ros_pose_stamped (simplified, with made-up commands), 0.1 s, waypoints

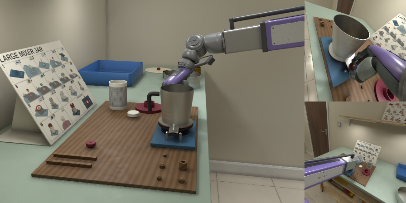R 652 -74 77, -11 14 -98, 83 56 -1, 24, tips 15 28 122, 24 68 123, 6 67 123, -9 31 79, -18 32 69. Base. Camera 707 933 406, 3 -95 -30, -100 -4 2
pose: {position: {x: 0.6522, y: -0.0743, z: 0.0773}, orientation: {x: -0.469, y: -0.879, z: -0.038, w: 0.081}}
gripper: {position: 0.0244}
thumb: {thumb_x: 0.0151, thumb_y: 0.0282, thumb_z: 0.1217}
index: {index_x: 0.0239, index_y: 0.0680, index_z: 0.1233}
middle: {middle_x: 0.0063, middle_y: 0.0672, middle_z: 0.1227}
ring: {ring_x: -0.0091, ring_y: 0.0313, ring_z: 0.0785}
little: {little_x: -0.0177, little_y: 0.0323, little_z: 0.0693}
base: {forward: 0.0000, left: 0.0000, turn_left: 0.000}

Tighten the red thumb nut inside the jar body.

pose: {position: {x: 0.6517, y: -0.0731, z: 0.0774}, orientation: {x: -0.465, y: -0.880, z: -0.039, w: 0.086}}
gripper: {position: 0.0077}
thumb: {thumb_x: 0.0150, thumb_y: 0.0294, thumb_z: 0.1217}
index: {index_x: 0.0238, index_y: 0.0646, index_z: 0.1231}
middle: {middle_x: 0.0063, middle_y: 0.0654, middle_z: 0.1227}
ring: {ring_x: -0.0092, ring_y: 0.0312, ring_z: 0.0780}
little: {little_x: -0.0176, little_y: 0.0326, little_z: 0.0703}
